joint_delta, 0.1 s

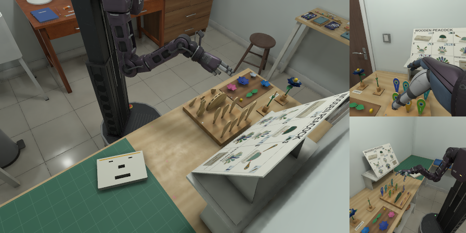R joints 3 11 4 125 -4 -62 62, 521 -233 259, 68 28 -68, 60 -74 29, 81, tips 13 -11 103, 20 89 104, 5 90 105, -9 33 56, -18 32 51. Torso joints 822. Base. Camera 370 -958 791, -2 63 -78, 99 13 8

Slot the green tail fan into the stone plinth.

R501504495497487487523500t500500500m500500500r500500500l500500500 B500500500
